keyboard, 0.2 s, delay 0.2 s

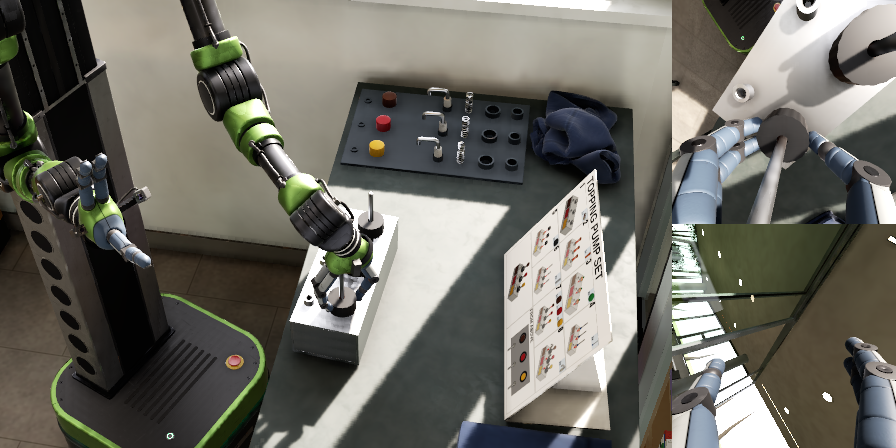R -325 922 936, 44 -69 -57, -42 -72 56, 126, tips 0 -75 146, 12 74 147, -12 74 147. L -29 1416 1195, -13 99 -3, 93 13 33, 46, tips 0 32 145, 12 -31 146, -12 -31 147. Base. Camera 1551, -2 71 70, 100 3 0

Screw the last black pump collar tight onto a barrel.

L> s1 e21 x15
